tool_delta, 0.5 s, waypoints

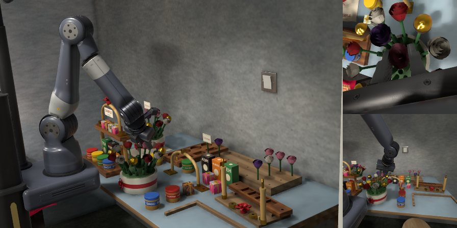R -139 547 1661, 13 78 61, 83 26 -50, 27. Base. Camera 1557, -2 25 97, 100 7 0

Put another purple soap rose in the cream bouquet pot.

R501500498499499500512 B500500500
